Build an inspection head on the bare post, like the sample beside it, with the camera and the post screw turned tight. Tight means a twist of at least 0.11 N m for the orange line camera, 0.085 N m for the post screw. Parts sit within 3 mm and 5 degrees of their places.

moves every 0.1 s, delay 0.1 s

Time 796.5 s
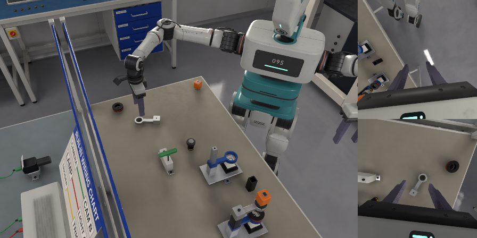C546 R449753509501600500461501592078e484686576 L654712426500600500600500508060e717660464

R461515533
R461515533
R462515532
R463515531
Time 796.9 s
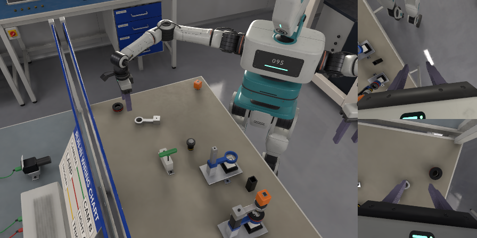C546 R432760524501600499461501592078e484689578 L654712426500600500600500508060e717660464

R466513528
R474509521
R483506513
R491503507
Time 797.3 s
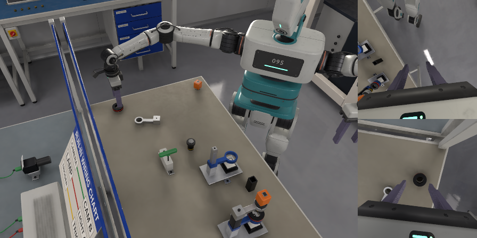C546 R420764534501600500461501592078e483689574 L654712426500600500600500508060e717660464

hold
hold
hold
hold
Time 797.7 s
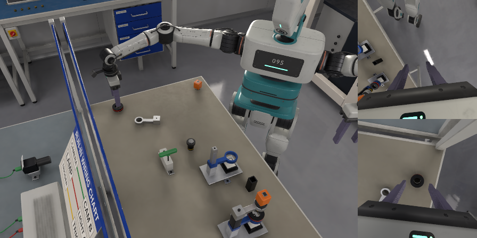C546 R420764534500600500461500592078e483689574 L654712426500600500600500508060e717660464

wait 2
R500509500
R501518500
R501524500
R500525499
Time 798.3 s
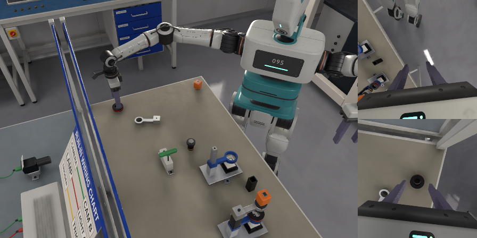C546 R420770534500600500461500592078e483691573 L654712426500600500600500508060e717660464

R499521500
R500515501
R500508500
hold
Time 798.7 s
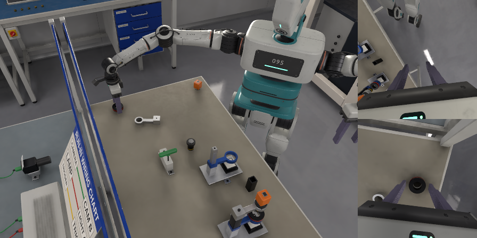C546 R420778534500600500461500592078e483693571 L654712426500600500600500508060e717660464

R500500500
R500500500500500500460
R500500500500500500460
R500500500500500500460
hold
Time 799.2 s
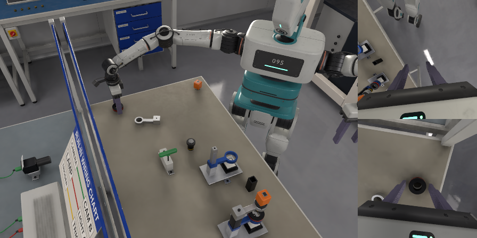C546 R420778534500600500461500592077e483693571 L654712426500600500600500508060e717660464

R500500500500500500460
R500500500500500500460
R500500500500500500490
R500500500500500500490
R500500500500500500490
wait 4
R504490497
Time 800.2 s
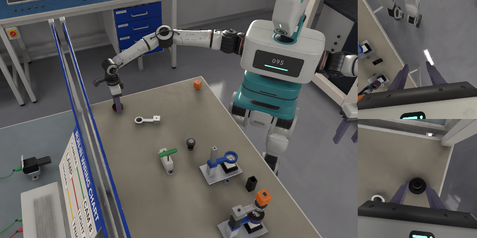C546 R420778534500600500461500592056e483693571 L654712426500600500600500508060e717660464

R510481493
R524479485
R536482477
R542485473
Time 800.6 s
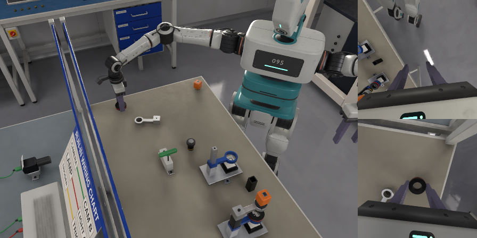C546 R429770528499600500461500592056e484691579 L654712426500600500600500508060e717660464

R543488471
R544491471
R545493472
R544493472
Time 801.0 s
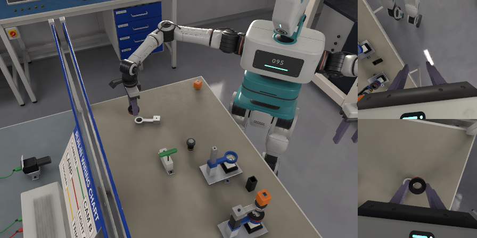C546 R449766515499600500461500592056e485691581 L654712426500600500600500508060e717660464

R544493472
R544493471e498492485
R544493471e498489483
R544492471
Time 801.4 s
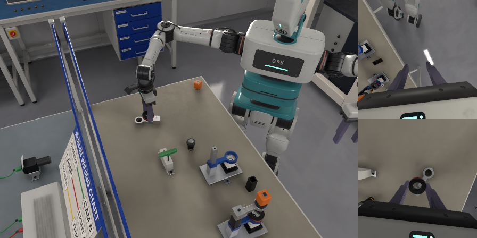C546 R468762502499600500461500592056e484688575 L654712426500600500600500508060e717660464

R544493472
R544493472
R543493472
R543492471e502486468
